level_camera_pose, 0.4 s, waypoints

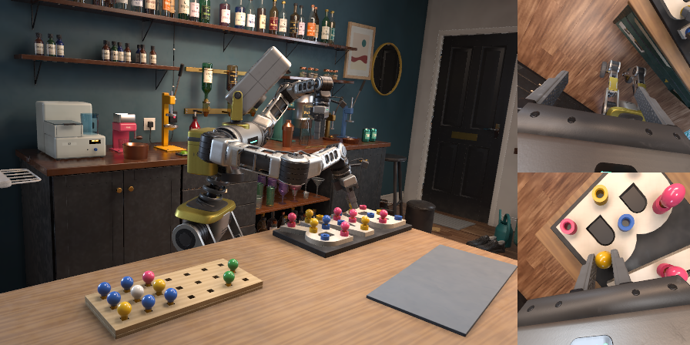R 366 406 1509, 40 91 8, 21 0 -98, 25. L 262 189 1772, 0 100 0, -31 0 -95, 110. Base. Camera 473, 1 20 98, 100 -6 0
R592602627540591508521500402025 L566547693500600500469500405110 B500500500

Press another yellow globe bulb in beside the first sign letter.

R591603627536593508521500402016
